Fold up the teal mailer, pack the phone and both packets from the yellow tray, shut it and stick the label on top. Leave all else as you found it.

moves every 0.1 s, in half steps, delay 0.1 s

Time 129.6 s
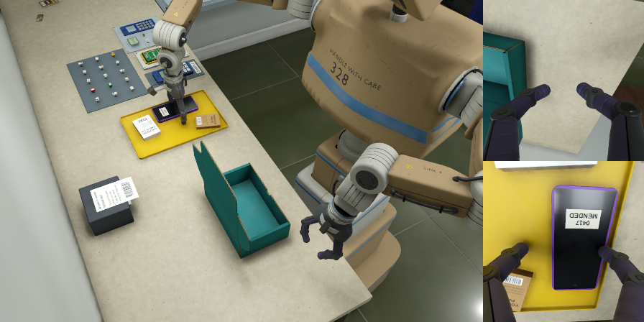C551 R449756509497600505453494588087t500449647i500553647e475657544 L546729370478597499563514424032t500525646i500476646e608648348

R499456508489500494500t500497499i500501499
R499462508i500506499
R503482503496500499500
hold
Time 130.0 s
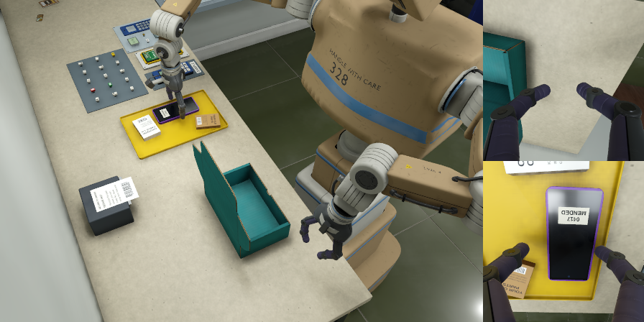C551 R448750510500600500453500588087t500447646i500551647e477655548 L546729370478597499563514424032t500525646i500476646e608648348

hold
hold
hold
R499522508t500506500i500495500
R494546515
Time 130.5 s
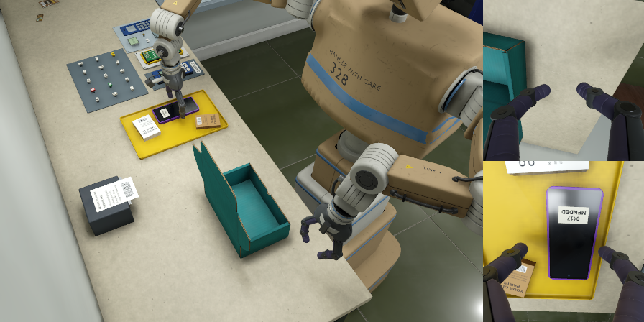C551 R448750510500600500453500588089t500447646i500553647e477655548 L546729370478598499563514424032t500525646i500476646e608648348

R495536513t500503500i500499500
Rt500504500i500495500
R504498501t500508500i500490500
Rt500510500i500487500
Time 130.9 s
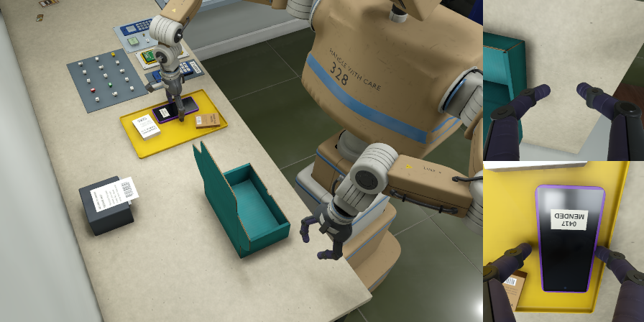C551 R447757512500600500453500588076t500454646i500546646e477658547 L546729370478597499563514424032t500525646i500476646e608648348

Rt500497500i500501500
Ri500505500
Rt500506500i500491500
Rt500517499i500480498
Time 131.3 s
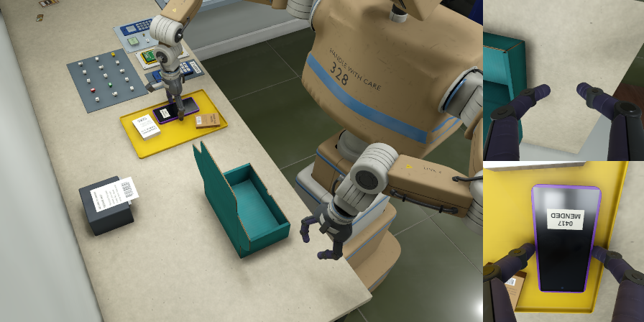C551 R447757512500600500453500588073t500454646i500544646e477658547 L546729370478598499563514424032t500525646i500476646e608648348

Rt500521497i500471495
hold
Rt500518496i500472494
Ri500472495
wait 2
R503462499
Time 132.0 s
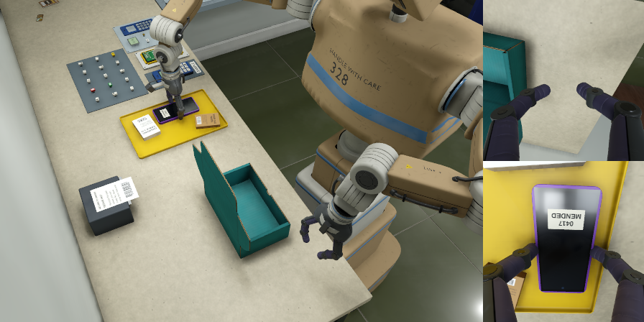C551 R447757512499600500453500588063t500461646i500541646e477658547 L546729370478598499563514424032t500525646i500476646e608648348

R507428494500502500500
R525414469500518500500
R548424441500536500500
R566446416500550500500
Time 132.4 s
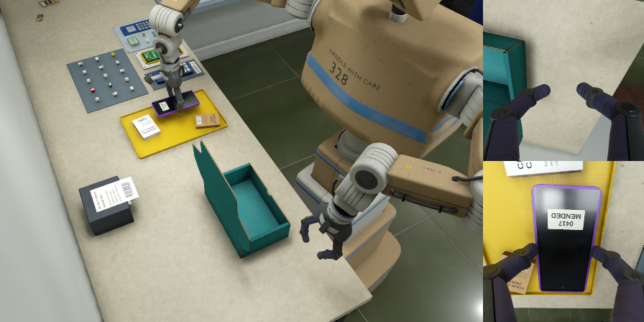C551 R450744508499600500461500592063t500461646i500541646e477652548 L546729370478598499563514424032t500525646i500476646e608648348

R575470404501560498500e482478433
R576482401501562498500e482476418
R580482398498564499500e486480413
R581482398498562499500e491478405
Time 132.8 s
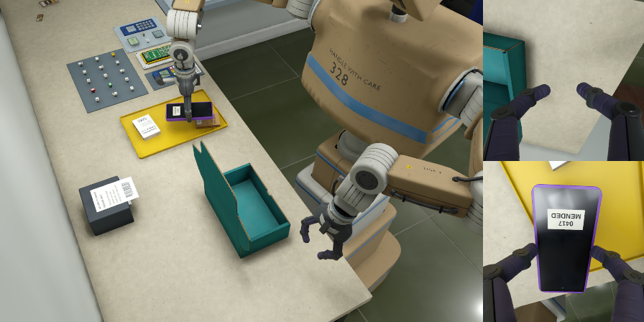C551 R463739490499600501497499600063t500461646i500541646e475649538 L546729370478598499563514424032t500525646i500476646e608648348

R579482399498562499500e499474397
R577482399500564500500
R575486398499564497500e515486388
R570488394499562497500e524488387
